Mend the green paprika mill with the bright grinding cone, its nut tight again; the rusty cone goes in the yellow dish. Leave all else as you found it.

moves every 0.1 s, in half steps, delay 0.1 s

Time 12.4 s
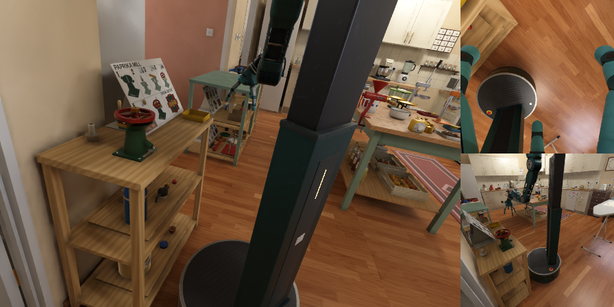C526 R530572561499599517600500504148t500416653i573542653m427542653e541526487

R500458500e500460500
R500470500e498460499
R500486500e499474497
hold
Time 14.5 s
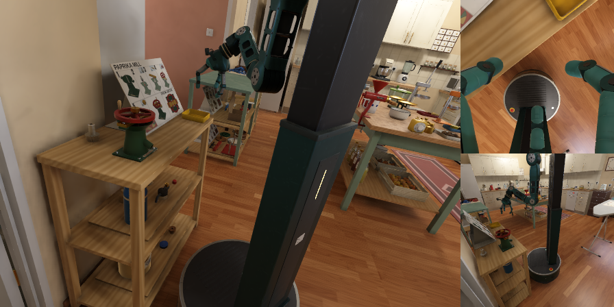C526 R485555514483596521597512520079t500446653i539522653m461523653e535527448

R428486423497492508500t500510500i489494500m511494500
R425484424496492507500t500512500i490494500m511494500
R425486424494492506500t500512500i495497500m505497500
R425486424493492507500t500513499i496498499m504498499
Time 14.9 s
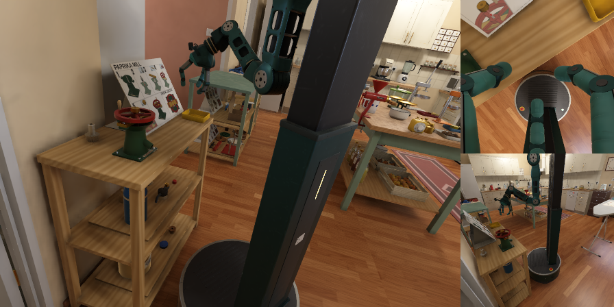C526 R471552499479596519596516525055t500457653i528516653m472516653e537527445

R427484425493492507500t500504499i497498499m503498499
R425484424493492507500t500511496i483490493m517490493
R427484422492492505500t500502500i499500500m501499500
R428484423492492505500t500502501
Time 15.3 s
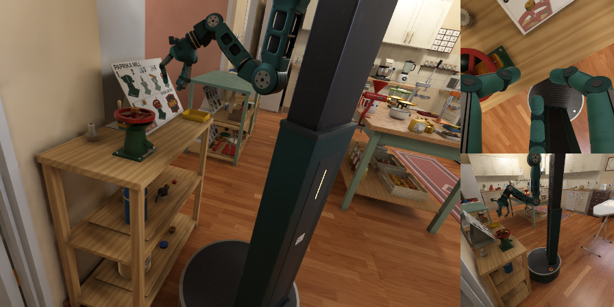C526 R454549482474596513593522529036t500469651i521512651m479512651e535527447

R429486426493492507500t500501502
R431486430494492506500t500510497i489493495m511493495
R446488444495492504500t500501500i501501500m498501500
R462492459495494504500t500499501
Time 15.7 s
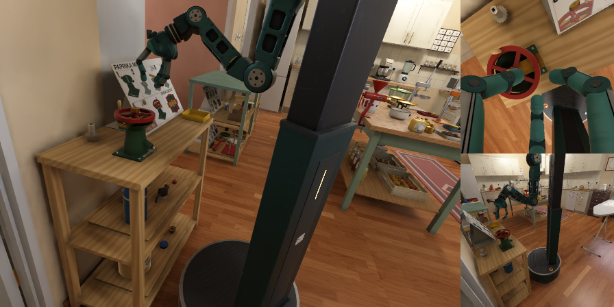C526 R437545464470595507590526534025t500476651i517510650m483510650e525526449

R481496478t500496502
hold
hold
Rm500500501
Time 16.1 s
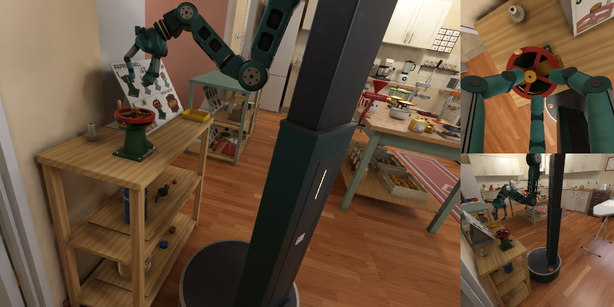C526 R433544460469595504589528535037t500473652i523513652m477514652e523526449

R500502500i501500501
R498510496499504494500
R495522490496510488500
R490532482496514481500
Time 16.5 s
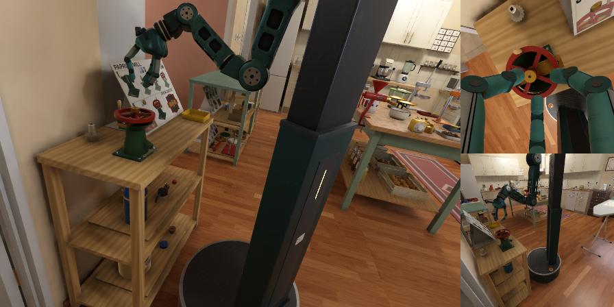C526 R433545460470595504590527534038t500473653i524514653m476514653e523526449

R490540479495518475500
R489542476495520475500
R489544476493518477500
R491540480494514480500
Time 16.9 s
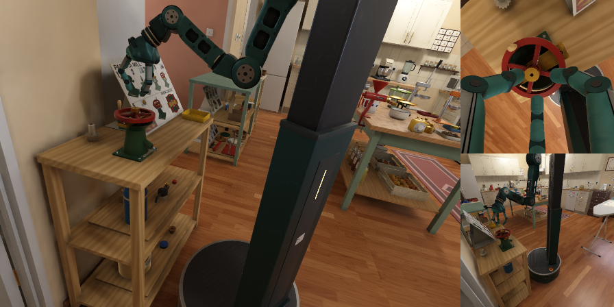C526 R432555455489599503598510519038t500473653i524514653m477514653e515524449

R494536487496512483500
R497534493497508491500
R499534497498504496500
R501534498
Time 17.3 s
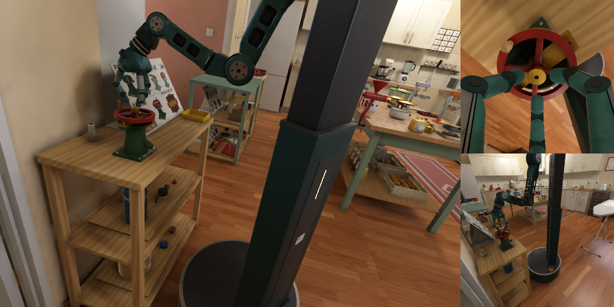C526 R431562452499600500599501512038t500473653i524514653m477514653e511523448

R500532500
R500520500
hold
hold
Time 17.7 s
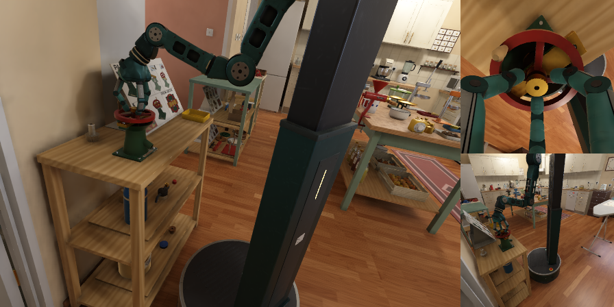C526 R431568452500600500599500511038t500473653i524514653m477514653e513524448

hold
R500498500t500505500i495497500m505497500
R499498502500502500500
Rt500505500i495497500m505497500
R498500499500500500500t500505500i495497500m505497500
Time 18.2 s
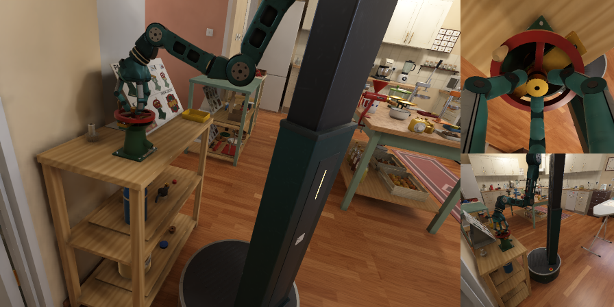C526 R430568452500600500599500511028t500478653i519511653m481511653e513524448

Rt500503500i498499500m502499500
Rt500508496i488493494m512493494
R500500500500498500500t500516491i478487486m522487486
R500500500500492500500t500519490i475485483m525486483
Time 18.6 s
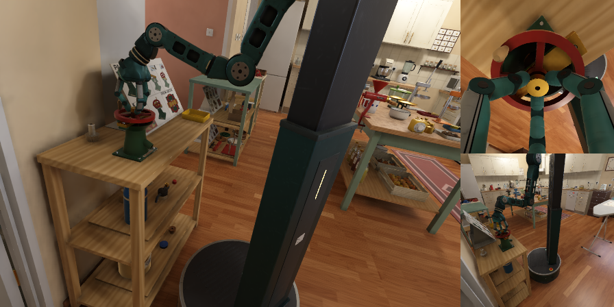C526 R430568452500600500599500511023t500481652i517510653m483510652e512524448

R500498500500458500500
R500498500500420500500t500523487i470483478m530483478
R500498500500400500500t500527484i466480473m534481473
R499498502500396500500t500528482i464479471m535480471
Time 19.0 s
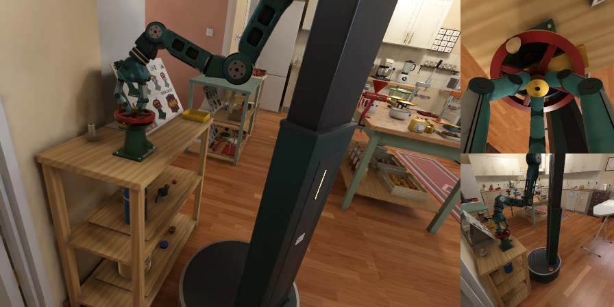C526 R430568452500600500582500557021t500482651i516510652m484509652e509522451

R499498502500398500500m535480471
R499498502499398502500
R499498502500398500500t500529482i464479469m536479469
R499496502498406499500t500522487i470483478m530483478
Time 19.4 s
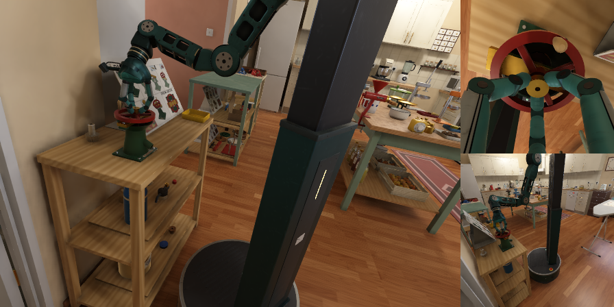C526 R431568452499600500520500598020t500482651i516509652m484509651e498518455

R499494502498440499500t500508497i489494495m511494495
R499492502500476500500t500499500i500500501m500500501
Rt500499500i501501500m499500500
Rt500499499i501501499m499501499
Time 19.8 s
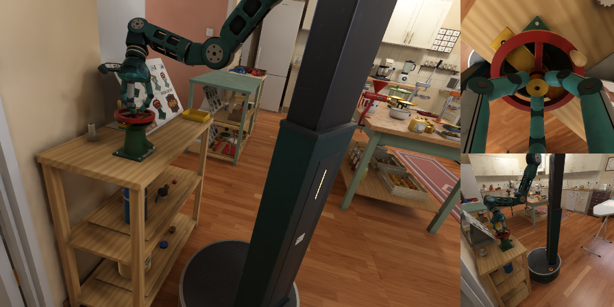C526 R430568452500600500492500600024t500480652i518510653m482510653e494515456

R500498500500502500500t500499499i501501499m499500499
R500500500500510500500t500496500i505503500m496502499
R500502500501544498500t500494501m495503500
R500502500501582498500
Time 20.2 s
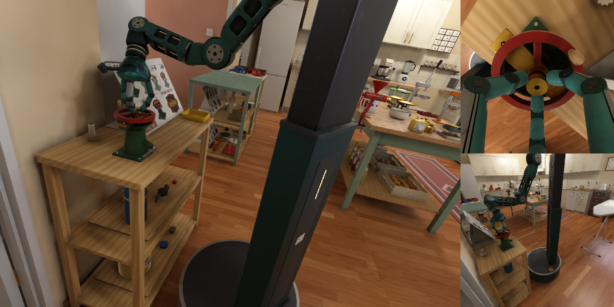C526 R430567452499600500499500600031t500477651i521512652m480512652e494515455

R503500499500600500500
R503500499499602502500
R503500499499602502500
R500500500500602500500t500502500i498499500m502499500
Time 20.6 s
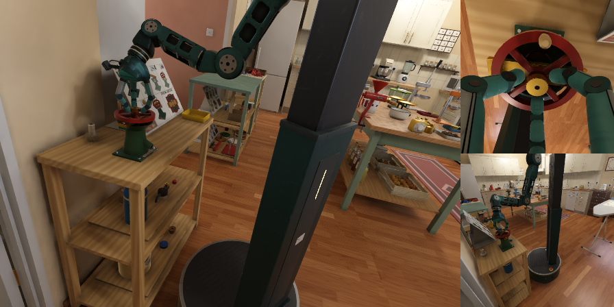C526 R430567452500600500566500575038t500473652i523513652m476514652e504520453

R500500500502602501500t500504500i496498500m504498500
R499500497502594501500
R501500498500558500500t500504500i496498500m504498500
R501500498t500504500i496498500m504498500
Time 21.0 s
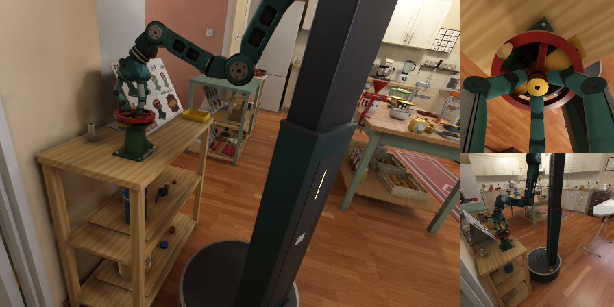C526 R430567452500600500599500514030t500477652i520512652m480512652e512523449

Rt500504500m504498500
R500500500502490501500t500506497i490494495m509495495
R500502500500456500500t500514493i480488488m519489489
R500502500500420500500t500516492i478487486m521488487
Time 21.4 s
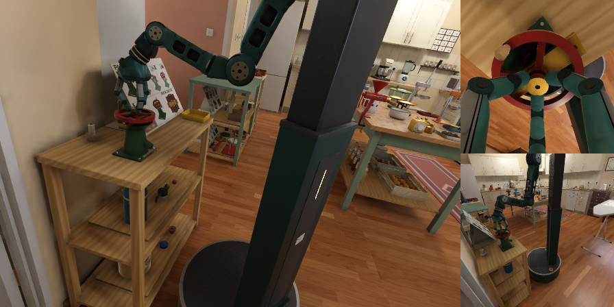C526 R430567452500600500597500524022t500481651i517510652m483510651e512523449

R500500500500402500500
R500498500500398500500t500519490i474485483m525486484
R500498500500398500500t500522487i471483479m528484480
R499498502498398499500t500524486i468482476m530482477
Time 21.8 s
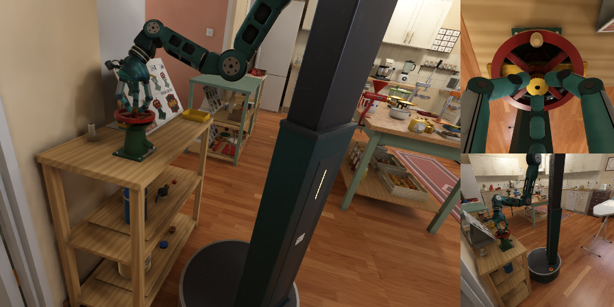C526 R431568452500600501563500578021t500481651i516510651m484509651e507522452

R499498502498398499500
R499498502500406500500t500518490i475486483m524486484
R500498500500442500500t500506497i491495496m509495496
R500498500500478500500t500499500i501500500m499500500
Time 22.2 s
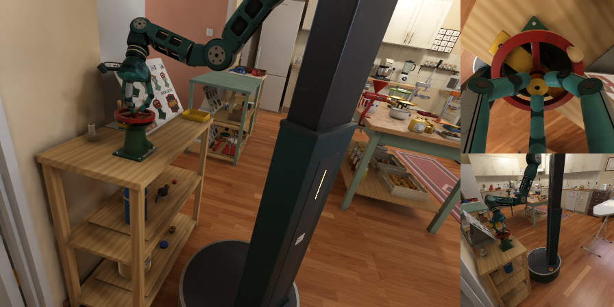C526 R430568452500600500495500600021t500481651i517510651m483510651e494515455

Rt500499500i501501500
R500500500500508500500t500499500i501501500m499501500
R499500502500544500500t500498500i501501500m499501500
R499500502500582500500t500497500i502501500m498501500
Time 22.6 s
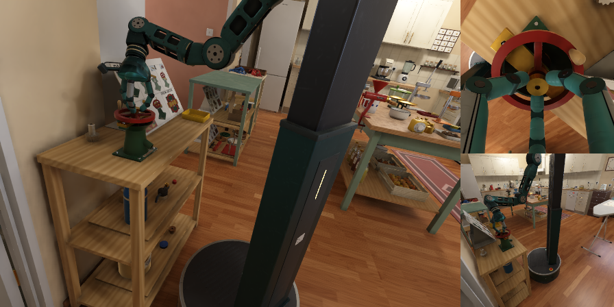C526 R430567452500600500506500600027t500478651i519511652m481511652e496516455

R500500500500600500500t500497499m498501499
R501500498500602500500
R501500498500602500500t500501500
R501500498500602500500t500499502i498499500m500500501
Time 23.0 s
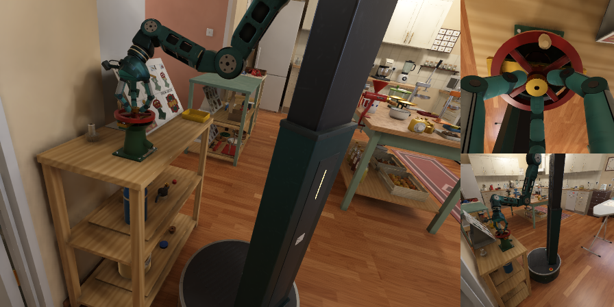C526 R430567452500600500566500575031t500476650i520512652m480512651e504520453

R501500498502602501500t500501502i497498501m501499502
R501500498502594501500t500502501
R501500498501558503500t500504500i497498500m503498500
Rt500501500i498499499m501499500
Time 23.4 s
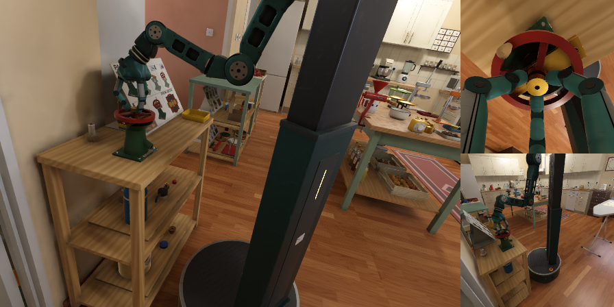C526 R430567452500600500599500512027t500478652i519511653m481511653e512524448

Rt500507497i488493494m510494495
R500500500500492500500t500515493i478487487m520488488
R500500500501456498500t500513494i481489489m518490490
R500500500501420498500t500514493i479488487m519489489
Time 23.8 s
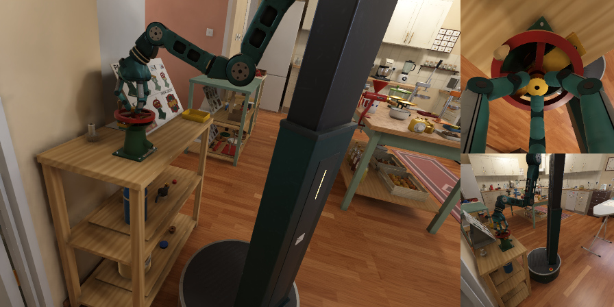C526 R430567452500600501597500524022t500481651i516509652m483510651e512523449

R500500500498402499500t500516491i476486484m522487486
R500498500498398499500t500519490i473484482m525486484
R500498500500398500500t500522488i470482478m528484480
R500498500500398500500t500524486i467481474m531482477
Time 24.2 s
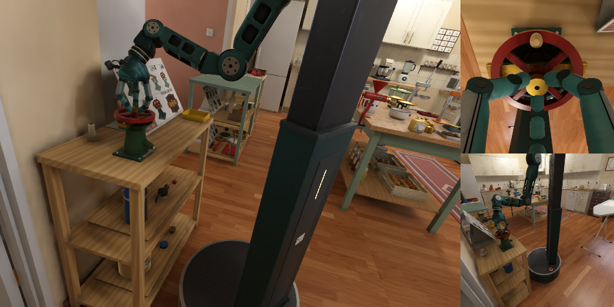C526 R430568452500600501555499583021t500481651i516509652m483510651e504520453

R500498500498398499500
R500498500498406499500i468481475
R500498500498442499500
R500498500498478499500
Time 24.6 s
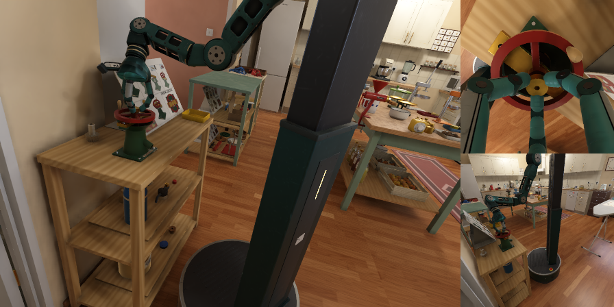C526 R430568452500600500495500600021t500481651i516509652m484510651e494515455

R500498500500496500500t500521488i470483478m528484480
Rt500516492i476486484m522487486
Rt500512494i481489489m517490490
Rt500504498i493496497m506496497
Rt500499500i501500500m501500500
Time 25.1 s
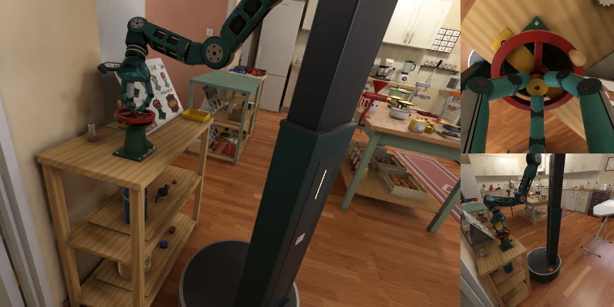C526 R430567452500600500493500600022t500481651i516509652m483510651e494515455

Rm499500500
R501500498500508500500t500499500i501501500m499501500
R501500498500544500500t500498499i501501499m499501499
R502500501500580500500t500497499i502501499m498501499
R502500501500598500500t500498500
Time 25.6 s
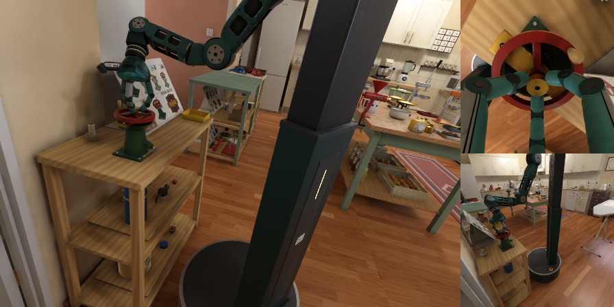C526 R430567452500600500515500599027t500478650i519511652m481511651e499518455

R503500499500602500500
R501500498502602501500t500499501i503502501m498501501
R501500498502602501500t500498502i500500501m499500502
R501500498501602503500t500501502i498499501m501499502
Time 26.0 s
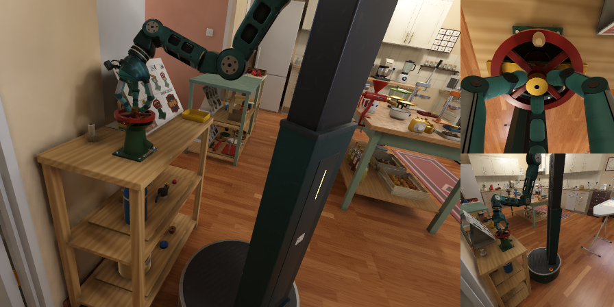C526 R431567452501600500579499561032t500476651i521512652m479512651e509522451

R500500500501594503500t500503501m503498501
R498500499499558502500t500505500i496498500m505497500
Rt500502499i497499499m503498499
Rt500506497i492495496m508495496
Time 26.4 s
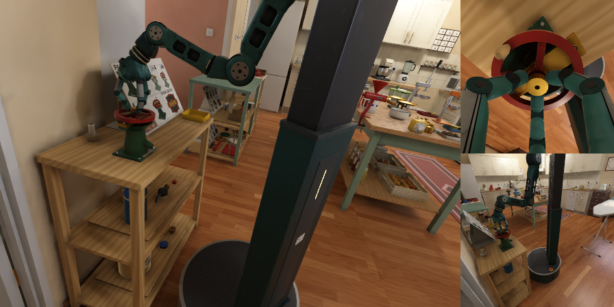C526 R430567452499600500599501512027t500478653i519511653m481511653e512524448

R500500500501492498500t500508496i489493494m511494494
R501500498501456498500t500508497i488493495
R501500498500420500500t500509497i487493494m512493494
R502498501500402500500t500509496i486492493
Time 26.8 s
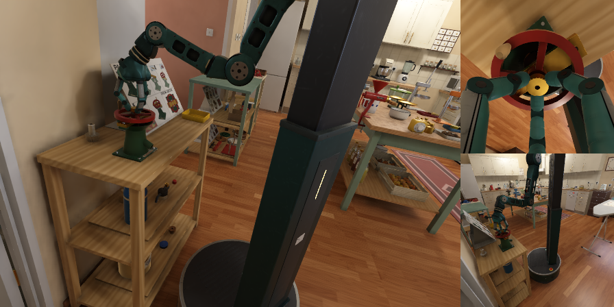C526 R430567452500600500597500524023t500480651i517510652m483510652e512523449

R500498500500398500500t500511495i484491491m514492492
R500500500498398499500t500512494i483490490m516491491
R500498500498398499500t500513494i482489490m517490491
R500498500500398500500
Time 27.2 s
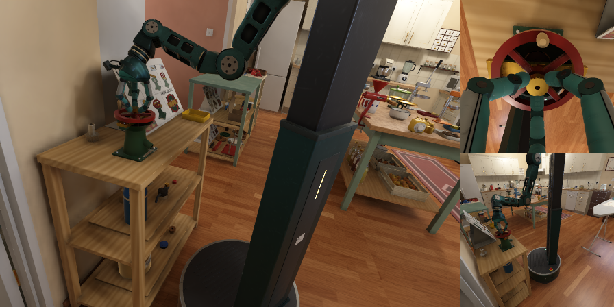C526 R430568452500600501555500583022t500481651i517510652m483510651e504520453

R500498500500406500500t500509496i486492493m513493494
R500498500498440499500t500503499i495497498m504497498
R500498500498478499500t500499500i501500500m499500500
Rt500499500
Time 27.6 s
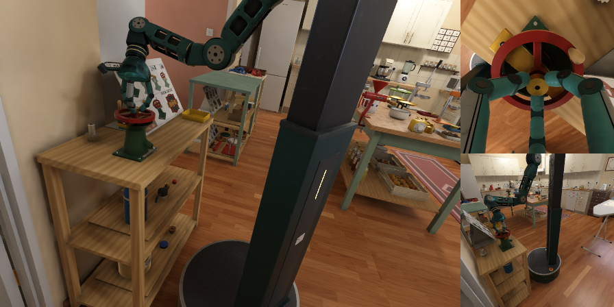C526 R430567452500600500493500600023t500480652i517510652m483510652e494515455

R500500500500508500500t500498500i501501500m499501500
R500500500500544500500t500498500i502501500m498501500
R500500500500582500500t500496499i503502499m497502499
R502500501500600500500t500498500
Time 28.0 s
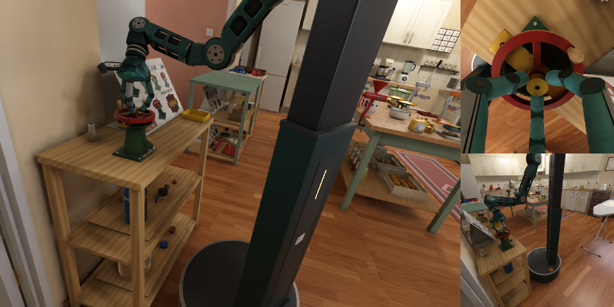C526 R430567452500600500515500599028t500478652i519511652m481511652e499518455

R503500499500602500500t500497500i503502500m497502500
R501500498502602501500t500498501
R500500500502602501500t500500501i499500501m500500501
R501500498500602500500t500503501i497498501m503498501
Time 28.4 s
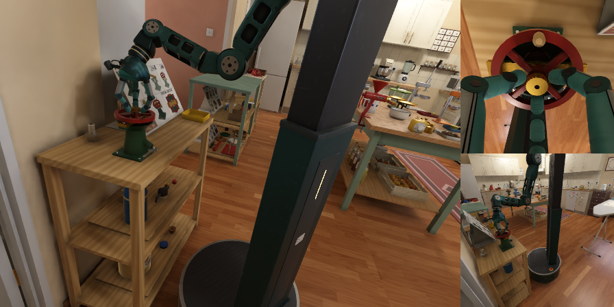C526 R431567452500600500579500561035t500474652i523513652m478513652e509522451

R499500497499594502500t500504500
R498500499501558503500t500505500i496497500m504498500
Rt500501499i498499499m502499499
Rt500505498i493496497m507496497
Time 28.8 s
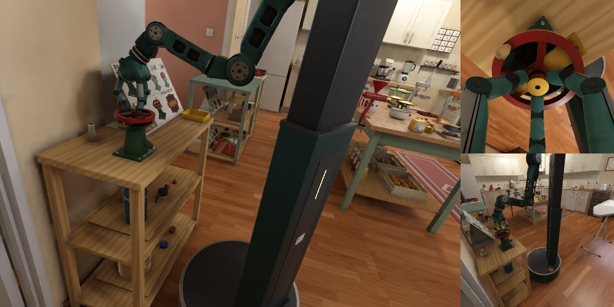C526 R430567452500600500599500512028t500478652i519511653m481511653e512524448

R501500498501492498500t500509496i488493494m512493494
R501500498501456498500t500506498i491495496m508495496
R502500501500420500500t500507497i490494495m509495496
R502500501500402500500t500508497i488493494m510494495
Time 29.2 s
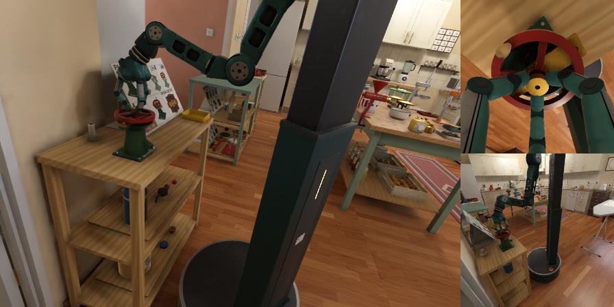C526 R430567452500600501595500532023t500480651i518510652m483510651e511523450

R500500500498398499500t500510496i486492493m512493494
R500500500498398499500t500512495i485491492m514492493
R500500500498398499500t500513494i483490490m516491491
R500500500500398500500i482489490m517490491
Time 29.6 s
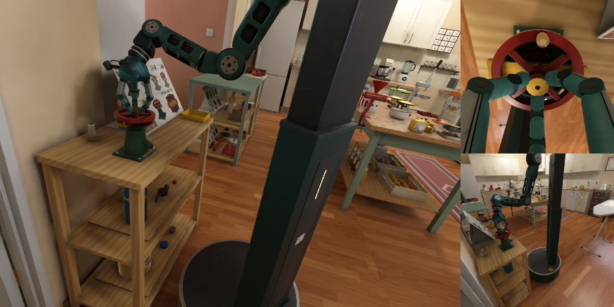C526 R431567452500600500547500588022t500481651i517510652m483510651e501519454

R500498500500406500500t500510496i486492493m513493494
R500498500498440499500t500503499i495497498m504497498
R500498500498478499500t500499500i501500500m499500500
Rt500498500i501501500
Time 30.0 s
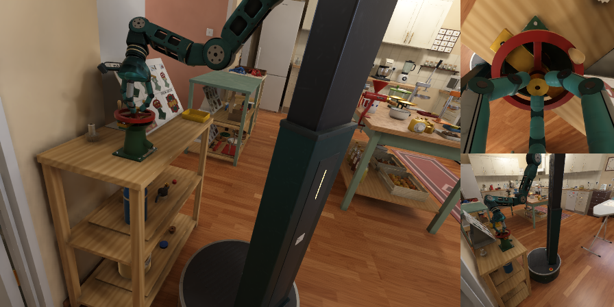C526 R431567452500600500495500600023t500481651i517510652m483510652e494515455

R500500500500508500500t500498500i501501500m499501500
R500500500500544500500t500498500i502501500m498501500
R500500500500582500500t500497500i503502500m497502500
R500500500500600500500
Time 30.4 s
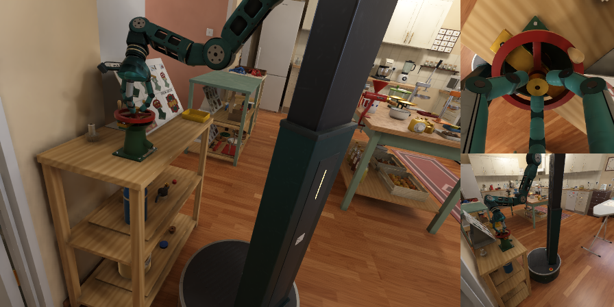C526 R430567452500600500507500600028t500478652i519511652m481511652e496516455

R502500501502602501500t500497500m497502500
R503500499502602501500i502501500
R501500498500602500500t500501501i498499501m502499501
R499500497500602500500t500503501i496498501
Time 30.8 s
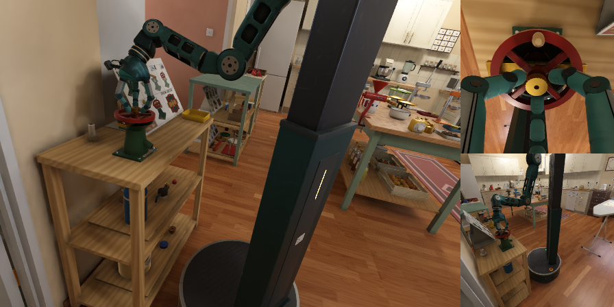C526 R431567452500600500579500561035t500474652i523513652m478513652e509522451

R498500499502594501500t500504500i496498500m504498500
R498500499501558503500t500505500i495497500m505497500
Rt500504499i494497498m505497498
Rt500508496i488493494m511494494
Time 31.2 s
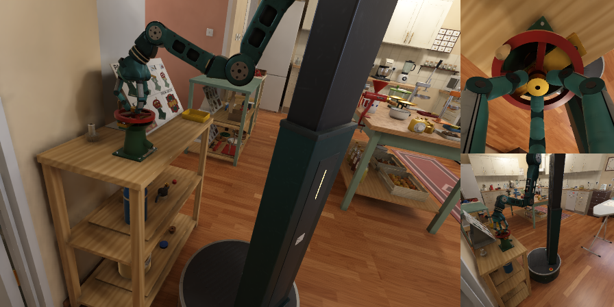C526 R430567452499600500599501511026t500479652i519511653m482511653e512524448

R502500501501492498500t500512494i483490490m516491491
R503500499501456498500t500511495
R500500500500418500500
R500500500500402500500t500509496i487492493m512493494
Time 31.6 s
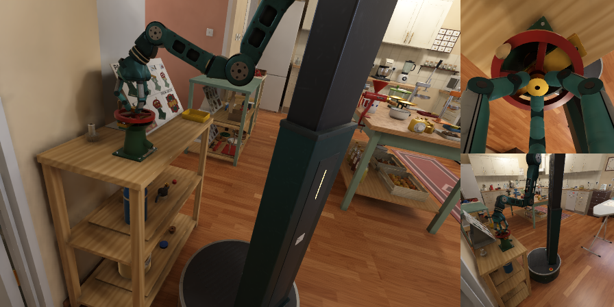C526 R430567452500600501597500524023t500480651i517510652m483510652e512523449

R502498501500398500500t500510496i485491492m514492493
R502500501498398499500t500512494i483490490m516491491
R500500500498398499500t500513494i482489490m517490491
R500498500500398500500
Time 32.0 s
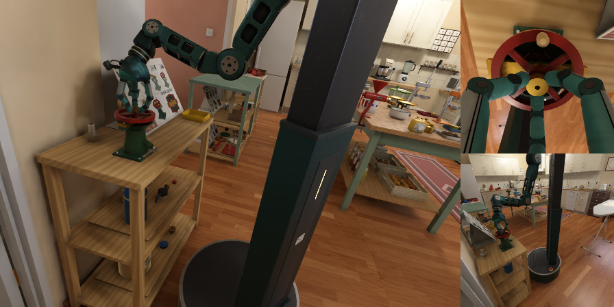C526 R431567452500600501555500584023t500481652i517510652m483510652e504520453

R500498500500406500500
R500498500498442499500
R500498500498478499500
Rt500510496i485491492m514491493
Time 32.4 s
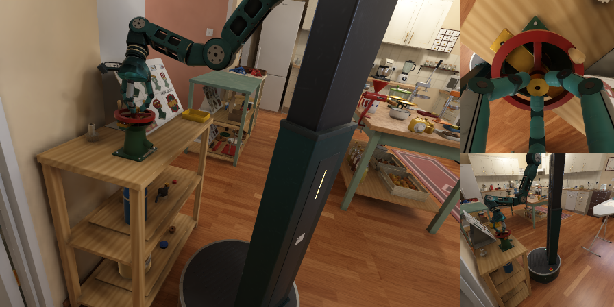C526 R431567452500600500494500600022t500481651i517510652m483510652e494515455

Rt500507497i488493494m511493494
Rt500506498i491494496m509495496
Rt500502499i497498499m503498499
Rt500500499i500500499m499500500
Rt500499500i501500500
R500500500500508500500t500499500i501501500m499501500
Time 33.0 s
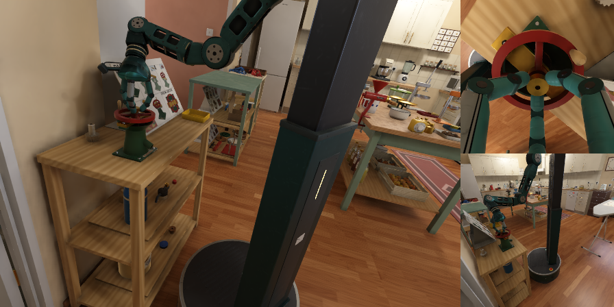C526 R431567452500600500493500600026t500480652i519511652m482511652e494515455

R500500500500544500500t500498500i502501500m498501500
R500500500500582500500t500495500i504502500m496502500
R502500501500598500500m496502500
R502500501500600500500t500496501
